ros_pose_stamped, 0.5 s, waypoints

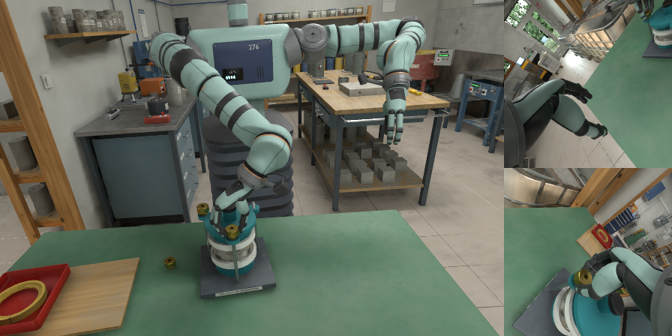R 540 -109 173, -1 0 -100, 0 -100 0, 22, tips 12 23 104, 20 58 105, 5 57 105. L 422 312 302, 0 0 -100, -94 33 0, 56, tips 13 -5 105, 21 -73 106, 6 -73 105. Base. Camera 1098 -128 574, -90 11 -42, 16 99 -7
right_pose: {position: {x: 0.5399, y: -0.1093, z: 0.1729}, orientation: {x: -1.000, y: -0.002, z: 0.003, w: 0.001}}
right_gripper: {position: 0.0220}
right_thumb: {thumb_x: 0.0119, thumb_y: 0.0225, thumb_z: 0.1043}
right_index: {index_x: 0.0202, index_y: 0.0577, index_z: 0.1051}
right_middle: {middle_x: 0.0051, middle_y: 0.0566, middle_z: 0.1048}
left_pose: {position: {x: 0.4223, y: 0.3121, z: 0.3017}, orientation: {x: -0.578, y: 0.816, z: 0.002, w: 0.001}}
left_gripper: {position: 0.0558}
left_thumb: {thumb_x: 0.0128, thumb_y: -0.0049, thumb_z: 0.1048}
left_index: {index_x: 0.0206, index_y: -0.0731, index_z: 0.1060}
left_middle: {middle_x: 0.0059, middle_y: -0.0734, middle_z: 0.1055}
base: {forward: 0.0000, left: 0.0000, turn_left: 0.000}

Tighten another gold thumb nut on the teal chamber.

right_pose: {position: {x: 0.5422, y: -0.1094, z: 0.1744}, orientation: {x: -1.000, y: -0.002, z: -0.001, w: -0.001}}
right_gripper: {position: 0.0244}
right_thumb: {thumb_x: 0.0116, thumb_y: 0.0210, thumb_z: 0.1044}
right_index: {index_x: 0.0201, index_y: 0.0596, index_z: 0.1050}
right_middle: {middle_x: 0.0050, middle_y: 0.0582, middle_z: 0.1050}
left_pose: {position: {x: 0.4226, y: 0.3127, z: 0.3014}, orientation: {x: -0.578, y: 0.816, z: 0.002, w: 0.000}}
left_gripper: {position: 0.0561}
left_index: {index_x: 0.0205, index_y: -0.0727, index_z: 0.1059}
left_middle: {middle_x: 0.0058, middle_y: -0.0735, middle_z: 0.1054}
base: {forward: 0.0000, left: -0.0001, turn_left: 0.000}
